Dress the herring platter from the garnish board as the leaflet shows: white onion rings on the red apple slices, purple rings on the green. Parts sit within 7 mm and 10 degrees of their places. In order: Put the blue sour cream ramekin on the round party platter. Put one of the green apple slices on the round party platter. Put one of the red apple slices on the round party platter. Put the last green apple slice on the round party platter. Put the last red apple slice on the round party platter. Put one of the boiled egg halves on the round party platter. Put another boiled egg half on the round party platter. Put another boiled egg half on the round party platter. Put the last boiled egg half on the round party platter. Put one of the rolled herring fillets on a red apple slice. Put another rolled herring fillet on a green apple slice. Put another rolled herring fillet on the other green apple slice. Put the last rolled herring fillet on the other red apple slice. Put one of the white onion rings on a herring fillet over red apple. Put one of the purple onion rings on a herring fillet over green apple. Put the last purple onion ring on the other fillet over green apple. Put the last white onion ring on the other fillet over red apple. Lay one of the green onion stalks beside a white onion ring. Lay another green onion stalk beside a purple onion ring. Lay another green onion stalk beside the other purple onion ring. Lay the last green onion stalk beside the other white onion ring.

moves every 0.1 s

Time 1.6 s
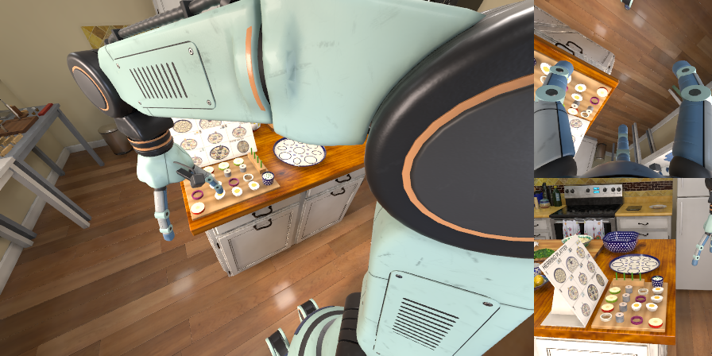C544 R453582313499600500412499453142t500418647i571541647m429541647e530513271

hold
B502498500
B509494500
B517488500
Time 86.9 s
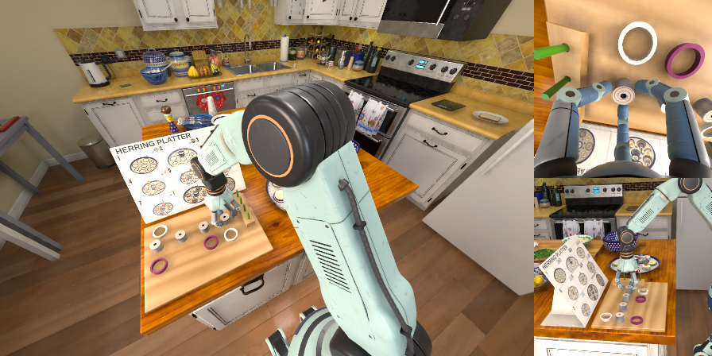C544 R460644345500600500402500480038t500474647i524514647m477513647e510529297

Rt500505500i495497500m504497500
Rt500503501i497498501m503498501
R500500500t500503501i497498501m503499501
Rt500501499i498499499m503499499
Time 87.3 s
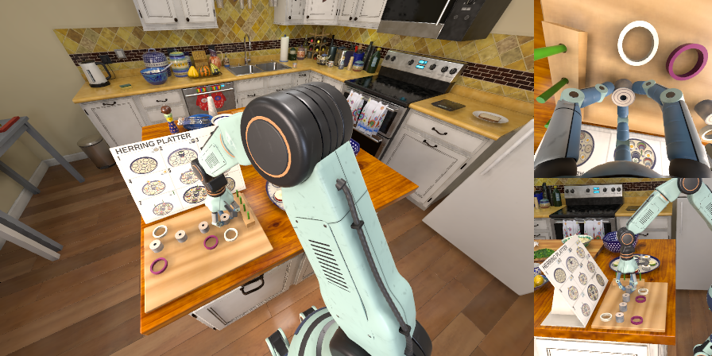C544 R460645345500600500402500480031t500477647i521512647m480511647e510530297

Rt500503498i495497497m505497497
hold
R500499500m504498498
R501493500
R502484501i496498499
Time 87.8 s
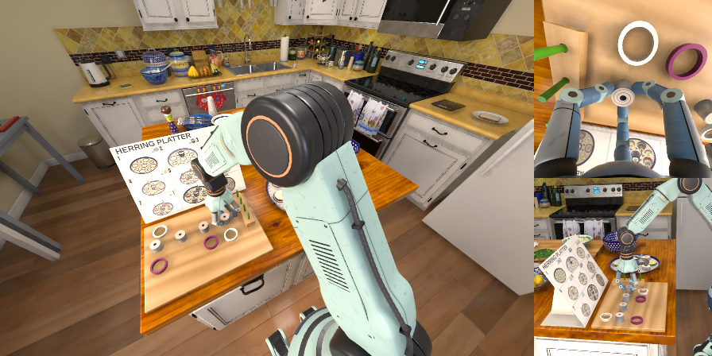C544 R460645345500600500402500480029t500477646i520511646m481511646e510529297

R506475503
R511468507
R522465514
R532467519
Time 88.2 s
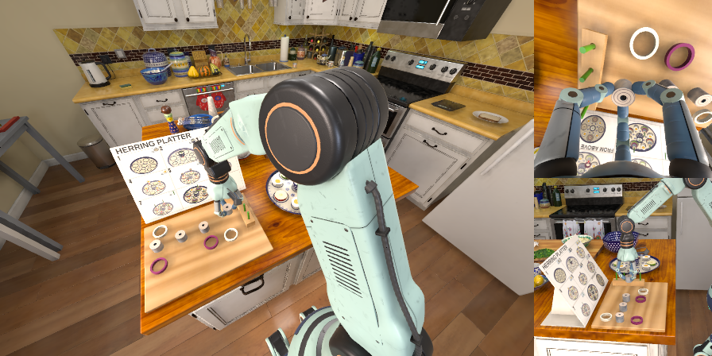C544 R466631349500600500402500480029t500477646i520511646m481511646e517524293

R539474523
R543480526
R544486526
R545491527
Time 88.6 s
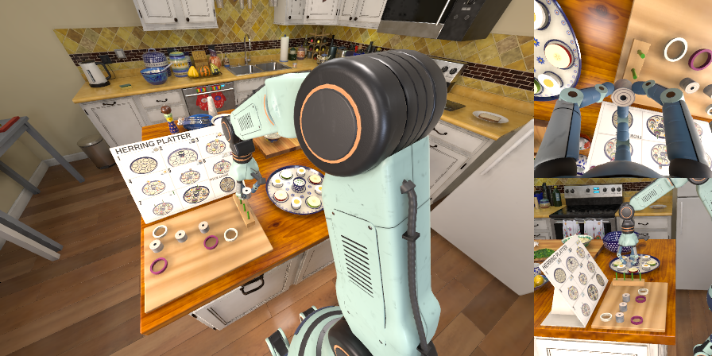C544 R484622359499600500402500480029t500477646i520511646m481511646e525521292

R546495528
R547497528
R547500527
R547502527
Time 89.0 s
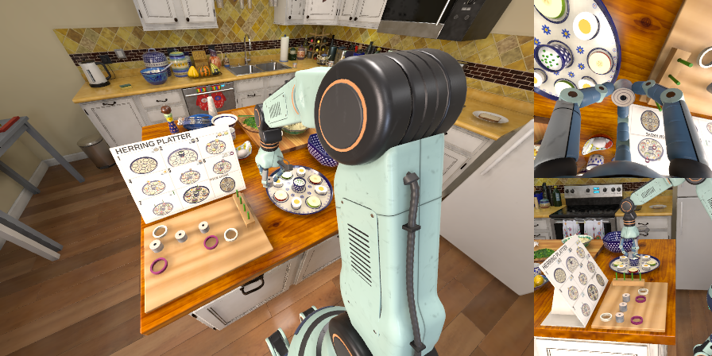C544 R503620370499600500402500480029t500477646i520511646m481511646e531522297

R546504527
R546506528500500500500
R546508527
R546509527
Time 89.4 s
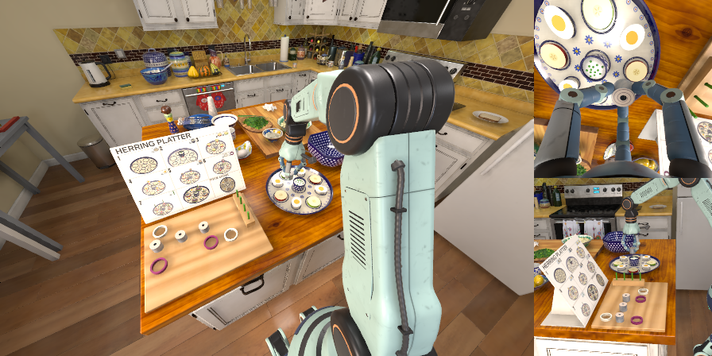C544 R526623384499600499402499480029t500477646i520511646m481511646e537526305

R545511526
R544513526
R544515527
R542517525
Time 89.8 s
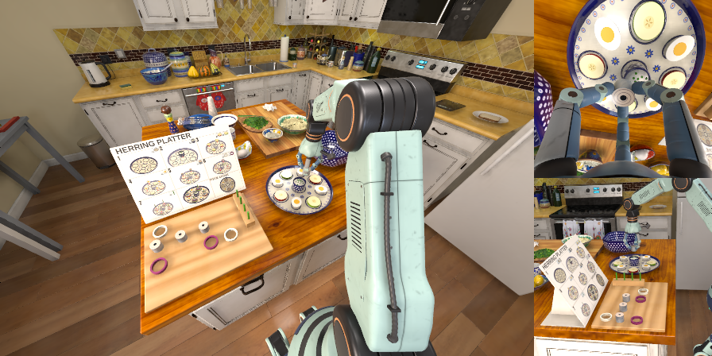C544 R546628396499600499402499480029t500477646i520511646m481511646e544533315

R536518521i496498498m503497499
R528519516
R515517509
R506514504
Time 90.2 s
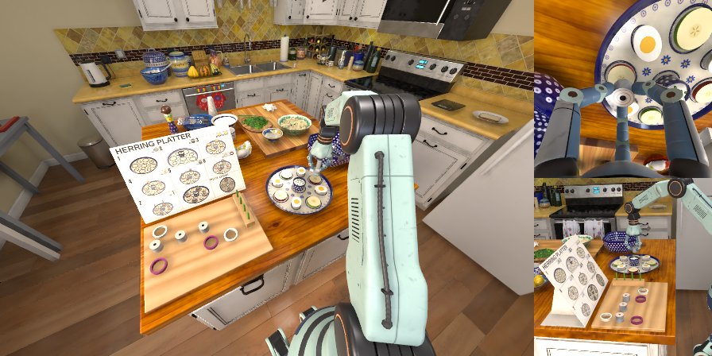C544 R558635403499600499402499480029t500477646i520511646m480510646e549541323

R502508501
hold
hold
hold
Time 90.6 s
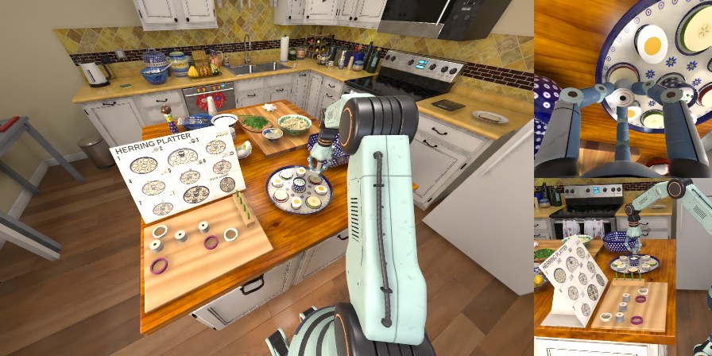C544 R559638403500600500402500480029t500477646i520511646m480510646e549541324

R499505500
R499511500
R500512500
R500509500
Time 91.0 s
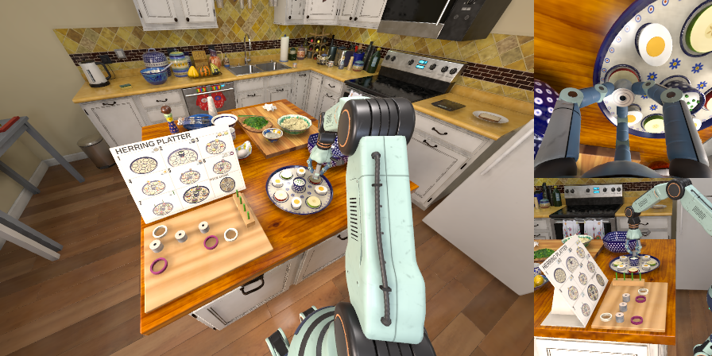C544 R559642403500600500402500480029t500477646i520511646m480510646e549543325

R500507499m504499498
R500505500t500502499i498498499m503499499
R500503500t500501500i499499500m501500500
Rt500499500i501501500m499500500
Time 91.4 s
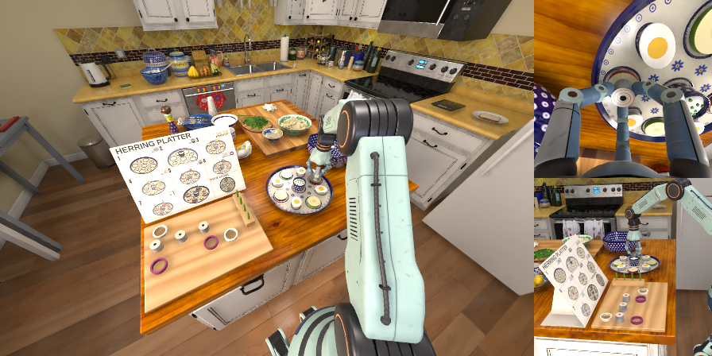C544 R559644403500600500402500480030t500477646i520511646m480511646e549543326

Rt500497500i502502500m497501500
R500501500t500495500i504502500m496502500
Ri503502500
Ri503501500m497502500
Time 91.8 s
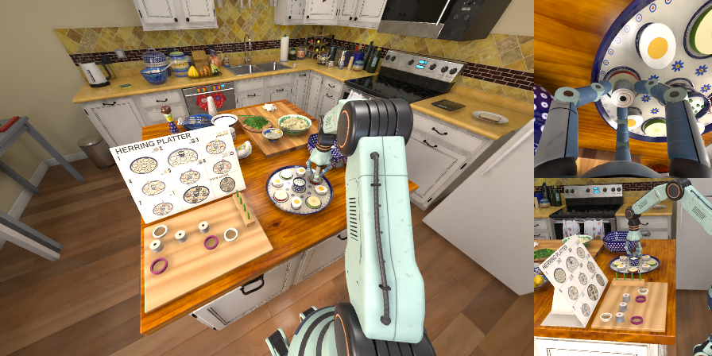C544 R559644403500600500402500480038t500472646i523513646m477512646e549543326

R500498500t500499500i502501500m498502500
R500492500t500499500
R500485500
R499476499
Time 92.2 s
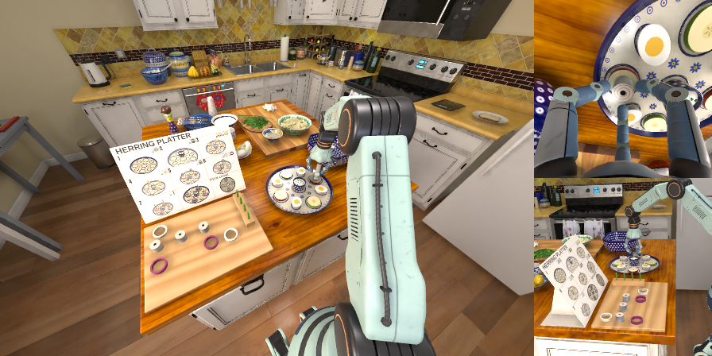C544 R559640403500600500402500480042t500471646i525514646m475514646e549542324

R494469497t500499500m499501500
R480471489
R466479481i501501500
R459486476
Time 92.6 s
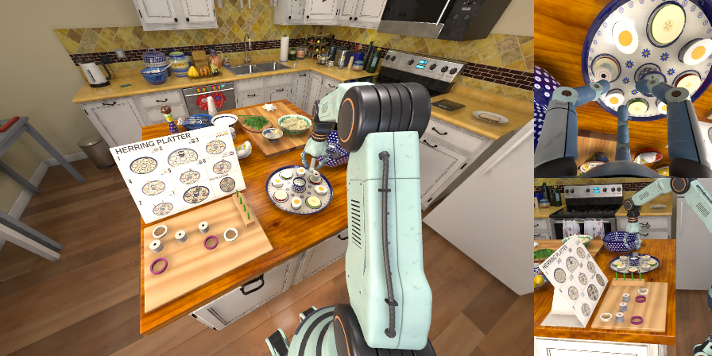C544 R548628397500600500402500480044t500470646i526515646m474515646e545535317

R457491475
R456494475
R457496475
R456497475
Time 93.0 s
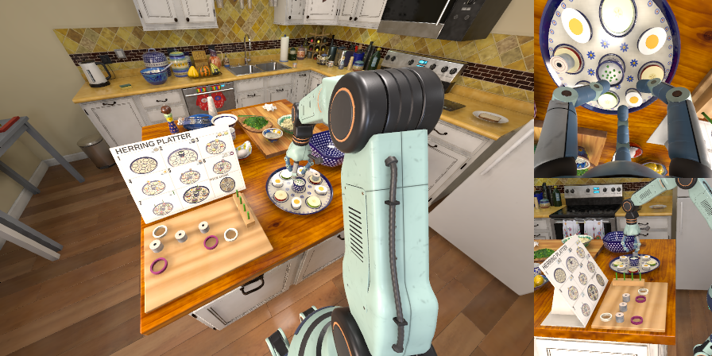C544 R529626386500600501402500480044t500470646i526515646m474515646e538528308

R455498474
R456499474
R457500475
R456501475
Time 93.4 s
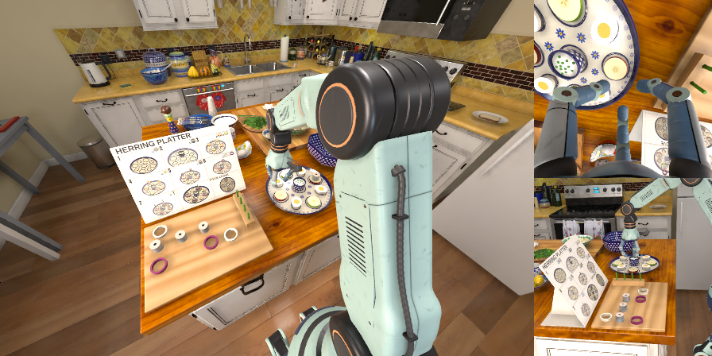C544 R509626374500600500402500480044t500470646i526515646m474515646e532524301

R455502475
R456502475
R457503474
R456503474
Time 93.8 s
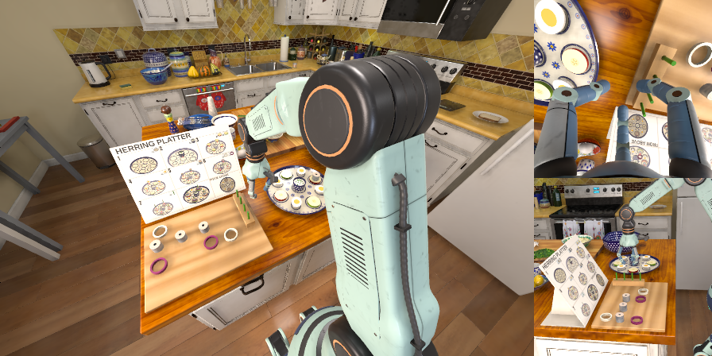C544 R489627363500600500402500480044t500470646i526515646m474515646e526523296

R456503475
R456504475
R456505475
R457506475
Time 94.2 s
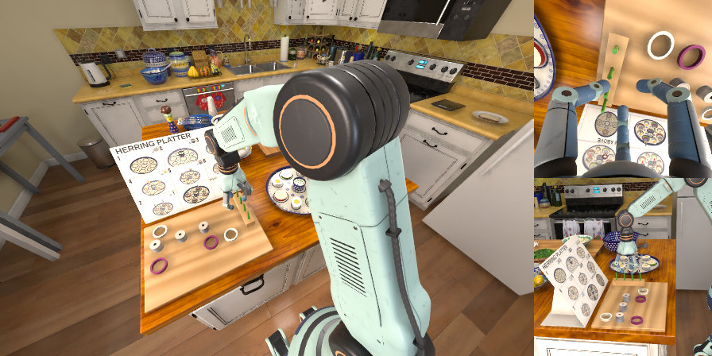C544 R469629351500600500402500480044t500470646i526515646m474515646e519524293

R457506476
R456507476
R457508476500500500500
R463508479
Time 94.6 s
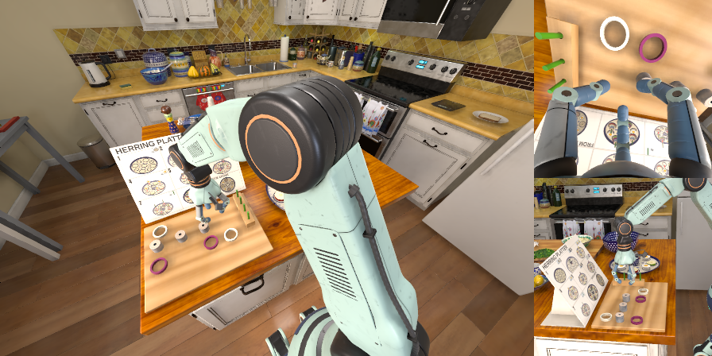C544 R450632341501600500402501480044t500470646i526515646m474515646e510527292

R471509483
R480509488
R487508493
R495505497
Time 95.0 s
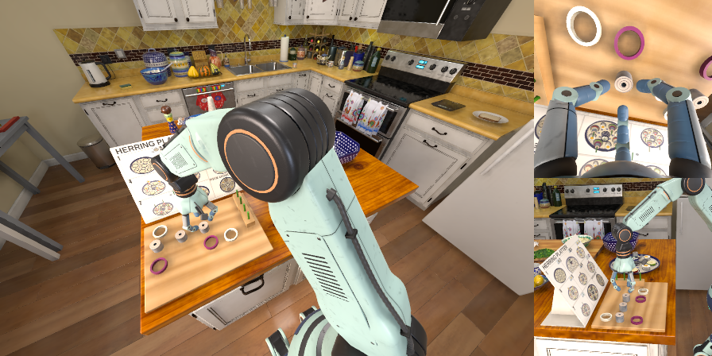C544 R442636336501600500402501480044t500470646i526515646m474515646e504530292

R499501499
hold
hold
R500509500
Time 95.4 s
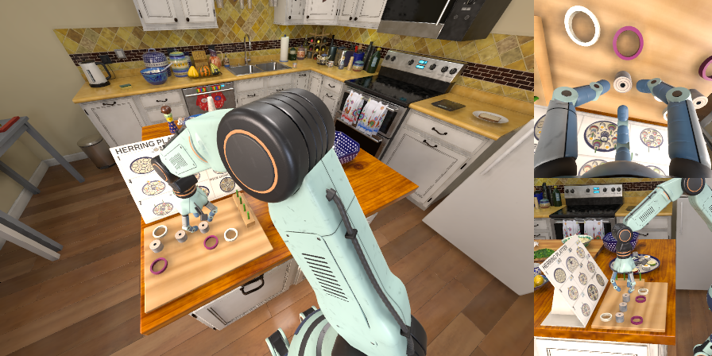C544 R442636336500600500402500480044t500470646i526515646m474515646e504530292

R500517501
R501519501
R500518500t500505500i496497500m505497500
R500514500t500511500i490494500m510495500
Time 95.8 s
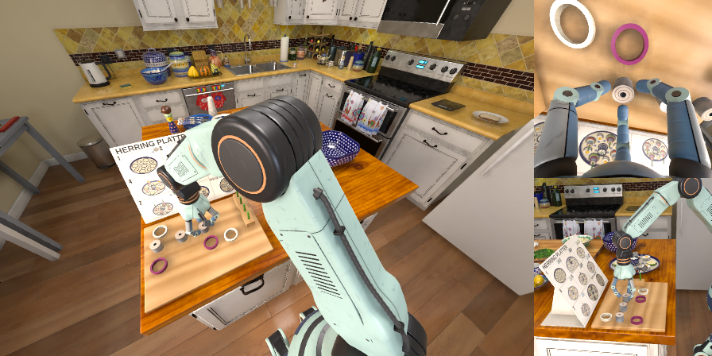C544 R442644336500600500402500480039t500473646i524514646m476514646e502533294

R500509500t500501500i499499500m502499500
Rt500503499i494497498m506497498
Rt500503499m505497498
Ri495497498m505497498
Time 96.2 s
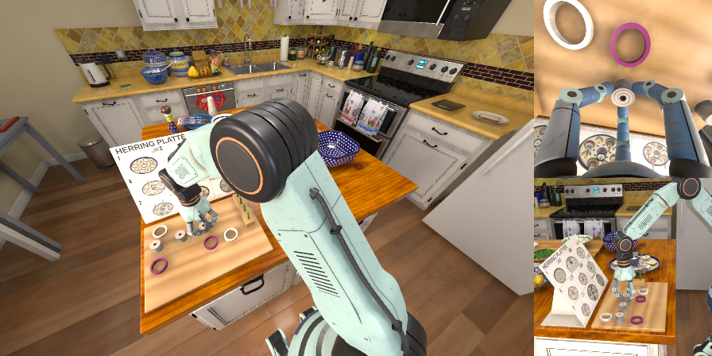C544 R442646336500600500402500480030t500477646i520512646m480511646e501534295

hold
hold
R501493500
R502485502
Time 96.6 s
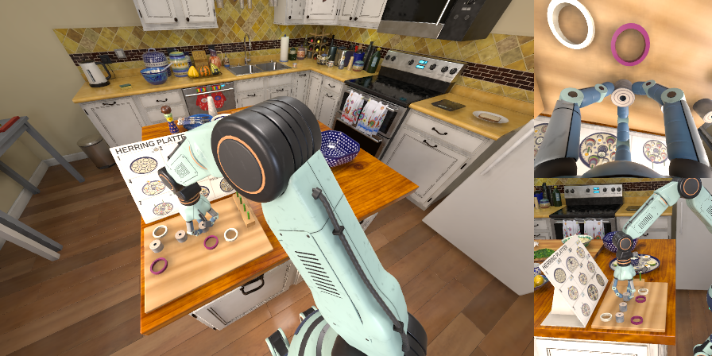C544 R443643336500600500402500480030t500477646i520511646m481511646e501533294

R507479507
R514475512
R522474520
R529476527
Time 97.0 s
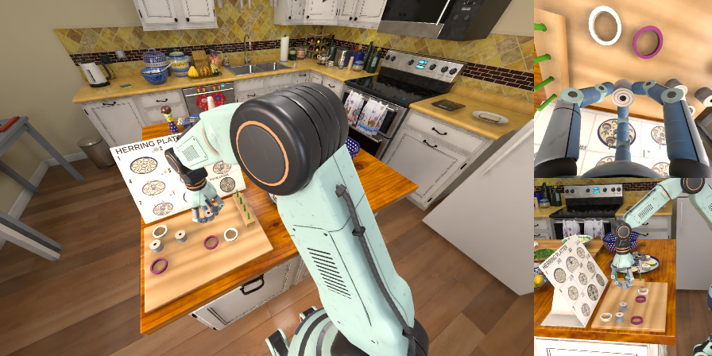C544 R450633343500600500402500480030t500477646i520511646m481511646e507529294

R534482531
R535488532
R535492533
R536494534
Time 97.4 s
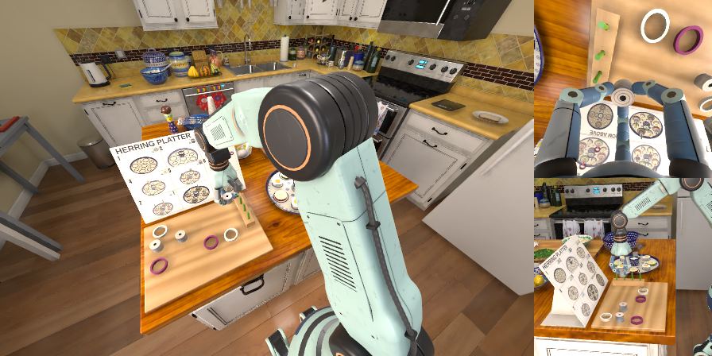C544 R466627358500600500402500480030t500477646i520511646m481511646e515527297

R537497534
R536499533
R537500533
R537501533
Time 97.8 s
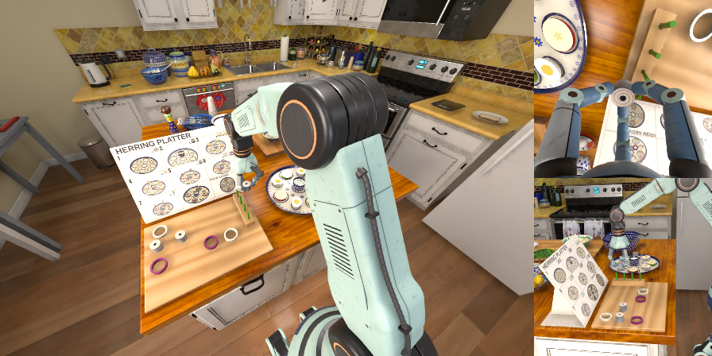C544 R482627373500600500402500480030t500477646i520511646m481511646e520528302

R536503533
R536504534
R536506534
R536506533
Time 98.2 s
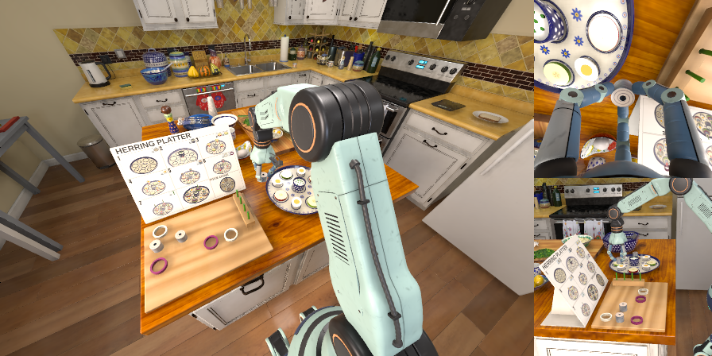C544 R497629386500600500402500480030t500477646i520511646m481511646e525533311

R536507533
R536508533
R536510533
R535511532
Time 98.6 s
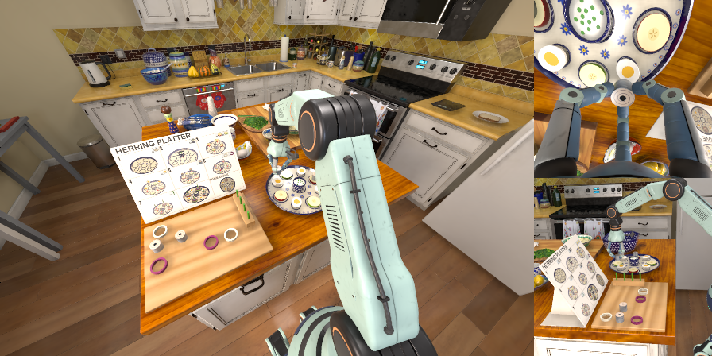C544 R515633402500600500402500480030t500477646i520511646m481511646e530540321

R530512528
R524512522
R516511514
R510509509
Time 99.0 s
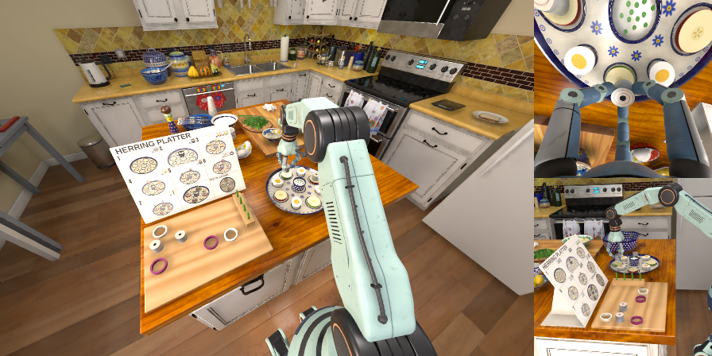C544 R524638411500600500402500480030t500477646i520511646m481511646e534548328

R504505504
Rt500504498i496499499
hold
hold
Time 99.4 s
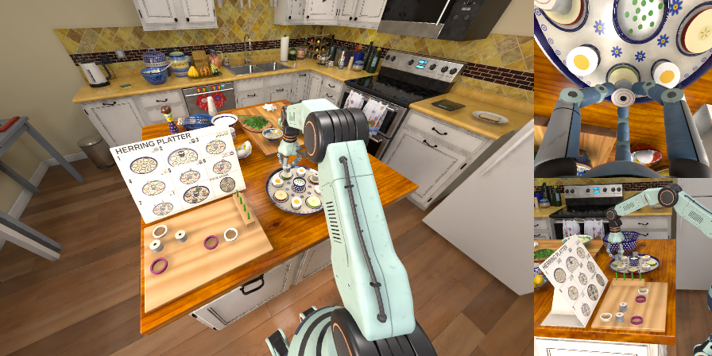C544 R525639411500600500402500480030t500478646i520512646m481511646e535549329

R499505500
R499510501
R499511501
R500510500
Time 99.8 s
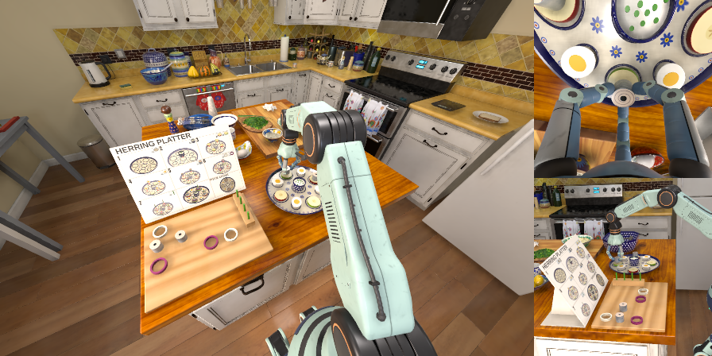C544 R524642412500600500402500480030t500478646i520512646m481512646e534551330

R500507500
R500505500t500502499i497498499m503499499
R500503500t500501500i499499500m501500500
Rt500499500i501501500m499500500
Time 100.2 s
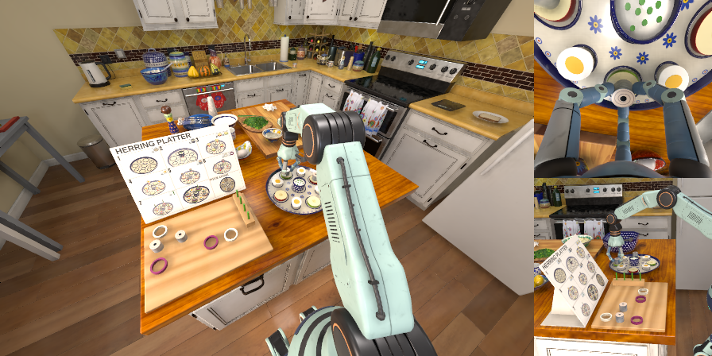C544 R524644412500600500402500480030t500477646i520512646m480512646e534552331

R500501500t500497500i503502500m497501500
Rt500496500i503502500m497502500
hold
Rt500497500i502501500m497502500
R500499500
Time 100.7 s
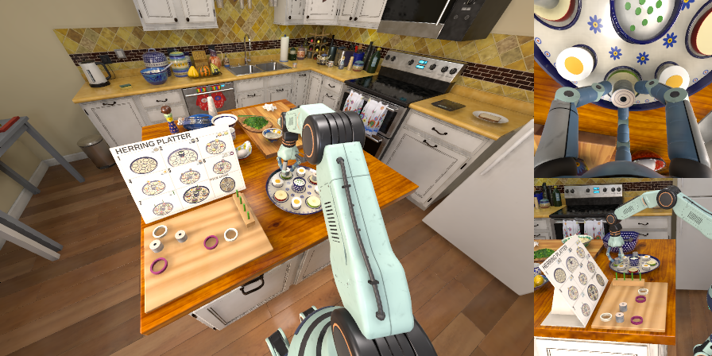C544 R524644412500600500402500480038t500473646i523514646m477514646e534552331

R500493500t500498501i502501501
R499485499m499500501
R496477497m499500501
R491471492t500499500i501500500
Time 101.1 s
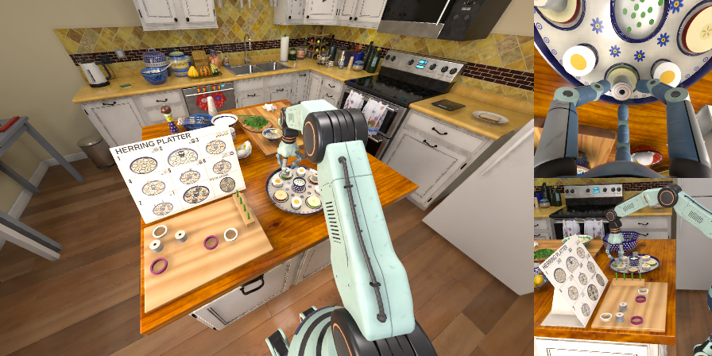C544 R524638411500600500402500480043t500471647i525515647m475515647e534549329

R480471484m499500500
R471475475
R465480470
R463485469
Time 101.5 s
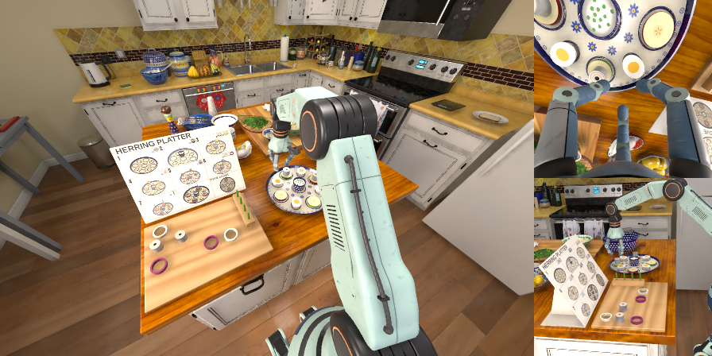C544 R514628403500600501402501480044t500470647i526515647m474515647e530539320

R463489468
R463491468
R462493468
R462495468
